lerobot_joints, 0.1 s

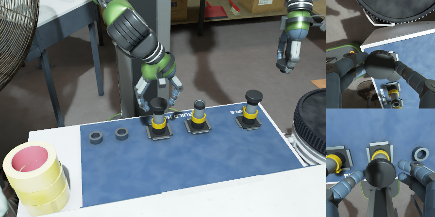R joints -12 14 69 40 -77 94, 536 -57 117, 1 -1 -100, 0 -100 1, 55, tips 0 -37 145, 12 36 146, -12 36 146. L joints 17 3 96 24 -66 141, 533 312 197, 0 0 -100, 95 -32 0, 40, tips 0 29 145, 12 -28 147, -12 -28 146. Torso joints 821. Base. Camera 1228 -201 663, -76 17 -63, 22 98 0
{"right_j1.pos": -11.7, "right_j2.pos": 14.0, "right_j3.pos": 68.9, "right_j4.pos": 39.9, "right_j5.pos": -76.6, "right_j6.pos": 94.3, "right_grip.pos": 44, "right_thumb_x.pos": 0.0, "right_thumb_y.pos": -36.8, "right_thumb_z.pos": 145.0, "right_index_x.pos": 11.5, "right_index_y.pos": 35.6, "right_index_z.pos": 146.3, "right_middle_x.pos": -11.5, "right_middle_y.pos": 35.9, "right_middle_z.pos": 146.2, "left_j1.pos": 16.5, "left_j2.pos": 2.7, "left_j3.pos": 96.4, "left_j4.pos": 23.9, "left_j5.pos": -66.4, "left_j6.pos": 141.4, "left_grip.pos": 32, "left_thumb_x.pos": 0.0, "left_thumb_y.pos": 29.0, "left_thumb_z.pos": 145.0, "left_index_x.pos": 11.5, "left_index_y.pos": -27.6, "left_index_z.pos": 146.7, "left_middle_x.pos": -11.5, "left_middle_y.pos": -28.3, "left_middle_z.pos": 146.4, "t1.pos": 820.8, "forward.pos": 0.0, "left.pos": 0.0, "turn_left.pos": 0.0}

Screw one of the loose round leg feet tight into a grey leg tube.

{"right_j1.pos": -12.1, "right_j2.pos": 22.1, "right_j3.pos": 57.0, "right_j4.pos": 36.6, "right_j5.pos": -95.4, "right_j6.pos": 65.9, "right_grip.pos": 44, "right_thumb_x.pos": 0.0, "right_thumb_y.pos": -37.1, "right_thumb_z.pos": 145.1, "right_index_x.pos": 11.5, "right_index_y.pos": 36.0, "right_index_z.pos": 146.4, "right_middle_x.pos": -11.5, "right_middle_y.pos": 36.2, "right_middle_z.pos": 146.2, "left_j1.pos": 16.5, "left_j2.pos": 2.7, "left_j3.pos": 96.5, "left_j4.pos": 23.9, "left_j5.pos": -66.4, "left_j6.pos": 141.4, "left_grip.pos": 20, "left_thumb_x.pos": 0.0, "left_thumb_y.pos": 18.1, "left_thumb_z.pos": 142.3, "left_index_x.pos": 11.5, "left_index_y.pos": -19.4, "left_index_z.pos": 145.0, "left_middle_x.pos": -11.5, "left_middle_y.pos": -19.3, "left_middle_z.pos": 144.4, "t1.pos": 820.8, "forward.pos": -0.2, "left.pos": -0.2, "turn_left.pos": 0.0}
